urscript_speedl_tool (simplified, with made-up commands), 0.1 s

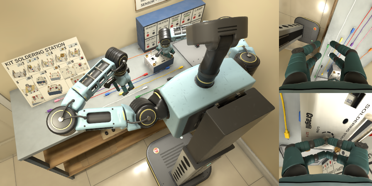R 127 890 885, 11 94 34, -77 -14 63, 5, tips 19 -9 107, 19 12 109, -19 5 107, -19 -5 108. L -118 742 506, 0 100 0, -72 0 70, 21, tips 18 18 131, 19 -19 131, -19 -19 131, -19 19 131. Base. Camera 963, -4 84 54, 100 5 0

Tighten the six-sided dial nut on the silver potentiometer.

right: speedl(in_tool([-0.010, -0.038, -0.010, 0.91, -0.38, 1.78]), a=5)
right: rq_move(255)
right: set_thumb([0.000, 0.000, 0.000])
right: set_index([0.000, 0.000, 0.000])
right: set_middle([0.000, 0.000, 0.000])
right: set_ring([0.000, 0.000, 0.000])
left: speedl(in_tool([0.000, 0.000, 0.000, 0.00, 0.00, 0.00]), a=5)
left: rq_move(206)
left: set_thumb([0.000, 0.000, 0.000])
left: set_index([0.000, 0.000, 0.000])
left: set_middle([0.000, 0.000, 0.000])
left: set_ring([0.000, 0.000, 0.000])
set_base([0.000, 0.000, 0.00])
